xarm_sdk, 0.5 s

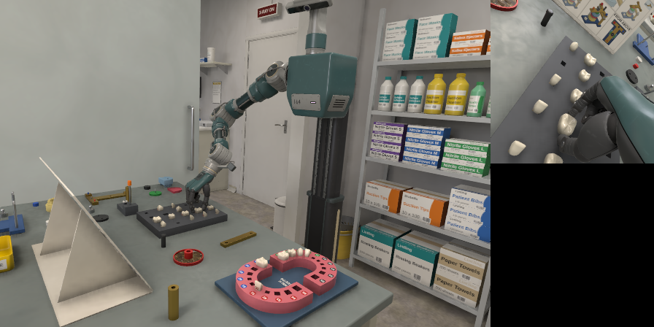R 436 -181 41, 0 0 -100, 100 1 0, 16, tips 15 25 125, 15 68 126, 7 44 74, -10 40 66, -22 39 59. Base. Camera 1006 786 459, -62 -76 -21, -78 62 4
arm.set_servo_cartesian([436.4, -181.5, 41.4, 179.9, 0.2, 90.6])
arm.set_gripper_position(141)
arm.move_thumb(15.1, 25.0, 124.5)
arm.move_index(14.7, 68.0, 125.9)
arm.move_middle(6.7, 43.9, 74.2)
arm.move_ring(-9.9, 40.2, 66.2)
arm.move_little(-21.6, 38.8, 59.3)
base.move(0.0, 0.0, 0.0)

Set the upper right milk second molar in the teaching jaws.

arm.set_servo_cartesian([435.8, -180.6, 57.8, 180.0, 0.3, 90.6])
arm.set_gripper_position(0)
arm.move_thumb(16.0, 34.4, 122.6)
arm.move_index(16.7, 58.6, 123.0)
arm.move_middle(6.7, 44.0, 69.0)
arm.move_ring(-9.9, 40.2, 60.9)
arm.move_little(-20.1, 39.9, 54.2)
base.move(0.1, 0.1, 0.0)
